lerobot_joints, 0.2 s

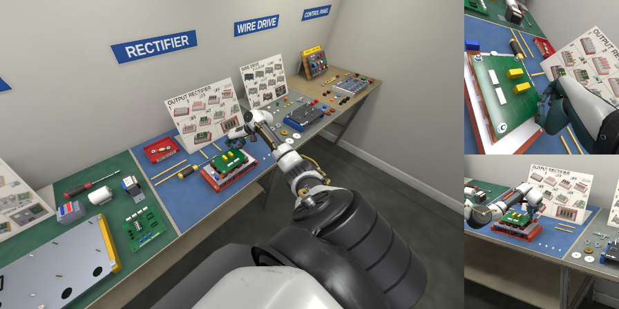R joints 22 42 75 69 -72 -49, 507 -448 81, 6 5 -100, 80 60 8, 1, tips 17 34 106, 19 56 108, 7 44 69, -10 41 61, -21 40 56. Torso joints 447. Base. Head -40 48. Camera 53 -57 698, 51 -43 -74, -64 -77 0
{"j1.pos": 21.9, "j2.pos": 41.7, "j3.pos": 74.6, "j4.pos": 69.3, "j5.pos": -71.9, "j6.pos": -49.4, "grip.pos": 1, "thumb_x.pos": 17.0, "thumb_y.pos": 34.2, "thumb_z.pos": 106.3, "index_x.pos": 18.7, "index_y.pos": 56.4, "index_z.pos": 107.9, "middle_x.pos": 6.7, "middle_y.pos": 44.0, "middle_z.pos": 69.1, "ring_x.pos": -9.8, "ring_y.pos": 40.7, "ring_z.pos": 61.4, "little_x.pos": -21.3, "little_y.pos": 39.7, "little_z.pos": 55.7, "t1.pos": 447.3, "forward.pos": 0.0, "left.pos": 0.0, "turn_left.pos": 0.0, "pan.pos": -39.9, "tilt.pos": 47.8}

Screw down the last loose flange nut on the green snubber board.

{"j1.pos": 12.7, "j2.pos": 41.6, "j3.pos": 86.4, "j4.pos": 55.3, "j5.pos": -60.7, "j6.pos": -22.1, "grip.pos": 0, "thumb_x.pos": 18.1, "thumb_y.pos": 40.6, "thumb_z.pos": 103.2, "index_x.pos": 19.7, "index_y.pos": 48.9, "index_z.pos": 104.4, "middle_x.pos": 6.6, "middle_y.pos": 44.0, "middle_z.pos": 68.1, "ring_x.pos": -9.8, "ring_y.pos": 41.3, "ring_z.pos": 60.2, "little_x.pos": -21.0, "little_y.pos": 39.9, "little_z.pos": 54.7, "t1.pos": 447.3, "forward.pos": -0.1, "left.pos": 0.0, "turn_left.pos": 0.0, "pan.pos": -39.9, "tilt.pos": 47.8}
